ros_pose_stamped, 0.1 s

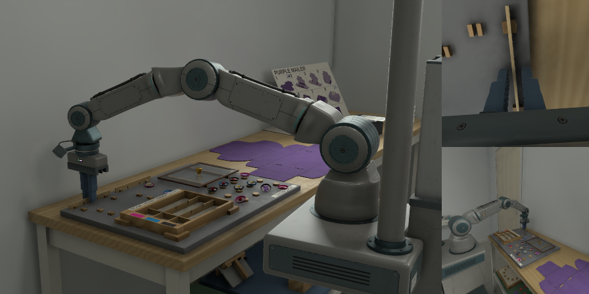R 748 96 837, 0 0 -100, 99 -11 0, 15. Base. Camera -314 1274 1374, 47 -85 -25, -87 -48 0
pose: {position: {x: 0.7481, y: 0.0961, z: 0.8370}, orientation: {x: 0.744, y: 0.668, z: -0.002, w: 0.000}}
gripper: {position: 0.0147}
base: {forward: 0.0000, left: 0.0000, turn_left: 0.000}

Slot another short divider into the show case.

pose: {position: {x: 0.7482, y: 0.0962, z: 0.8379}, orientation: {x: 0.744, y: 0.668, z: -0.002, w: 0.000}}
gripper: {position: 0.0107}
base: {forward: -0.0001, left: 0.0000, turn_left: 0.000}
